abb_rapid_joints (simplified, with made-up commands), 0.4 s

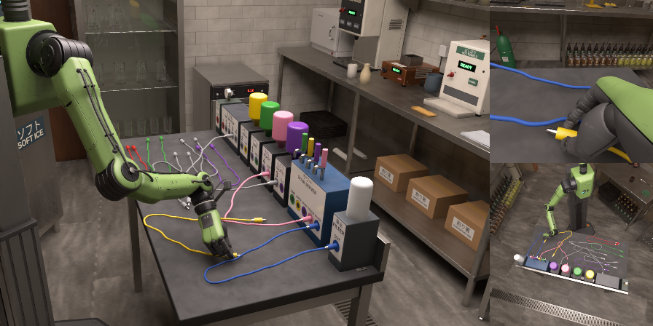R joints -16 40 86 -90 160, 264 -566 15, 28 -39 -88, -83 -56 -2, 1, tips 14 35 124, 20 59 126, 7 44 66, -10 41 58. Torso joints 858. Base. Camera -654 -1250 845, 74 52 -42, 59 -81 4
MoveAbsJ [-15.6,40.3,85.9,-90.2,160.2], v10, fine, tool0;
g_MoveTo 1.4;
Set_thumb [13.9,35.3,124.3];
Set_index [20.2,59.4,126.3];
Set_middle [6.6,44.1,65.9];
Set_ring [-9.9,41.2,58.0];
Set_torso [858.1];
Set_base [0.0,0.0,0.0];

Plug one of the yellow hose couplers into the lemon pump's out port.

MoveAbsJ [-19.1,45.6,98.3,-99.8,162.5], v200, fine, tool0;
g_MoveTo 0.0;
Set_thumb [17.6,45.5,121.1];
Set_index [17.4,48.1,122.2];
Set_middle [6.6,45.1,62.2];
Set_ring [-9.9,42.2,56.0];
